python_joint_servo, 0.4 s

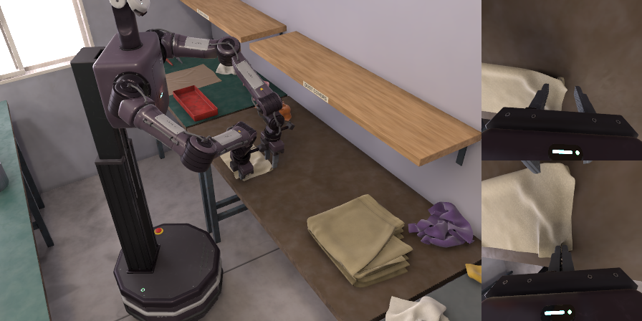R joints 66 33 -97 95 -57 -9 116, 407 -34 17, -7 32 -95, 50 -81 -31, 2. L joints 87 -2 -121 57 -67 15 2, 526 18 50, -8 6 -100, 49 -87 -9, 50. Torso joints 766. Base. Camera 551 -1492 1176, -8 80 -59, 100 5 -7
right.servo_j([1.146, 0.573, -1.689, 1.662, -0.995, -0.158, 2.017])
right.gripper.move(0.002)
left.servo_j([1.515, -0.040, -2.110, 0.998, -1.167, 0.270, 0.037])
left.gripper.move(0.050)
torso.move(0.766)
base.move(0.000, 0.000, 0.000)

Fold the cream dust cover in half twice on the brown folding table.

right.servo_j([1.167, 0.525, -1.691, 1.647, -1.030, -0.176, 2.030])
right.gripper.move(0.005)
left.servo_j([1.515, -0.039, -2.110, 0.999, -1.167, 0.269, 0.037])
